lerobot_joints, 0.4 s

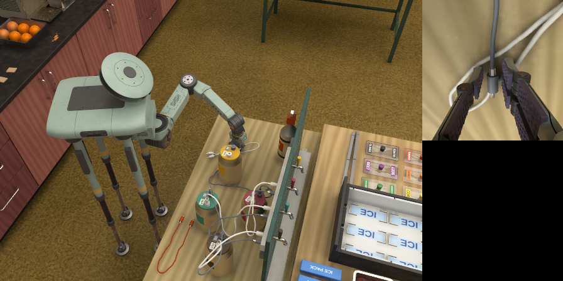R joints -67 104 93 121 89 83 74, 663 78 25, 10 13 -99, -79 62 0, 27. Torso joints 540. Base. Camera 504 -1463 1822, 0 67 -75, 100 -4 -4
{"j1.pos": -67.1, "j2.pos": 103.5, "j3.pos": 93.2, "j4.pos": 121.1, "j5.pos": 89.1, "j6.pos": 82.8, "j7.pos": 73.9, "grip.pos": 22, "t1.pos": 540.1, "forward.pos": 0.0, "left.pos": 0.0, "turn_left.pos": 0.0}

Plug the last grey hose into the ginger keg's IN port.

{"j1.pos": -67.2, "j2.pos": 103.5, "j3.pos": 93.2, "j4.pos": 121.2, "j5.pos": 89.3, "j6.pos": 82.7, "j7.pos": 73.4, "grip.pos": 14, "t1.pos": 539.9, "forward.pos": 0.0, "left.pos": 0.0, "turn_left.pos": 0.0}
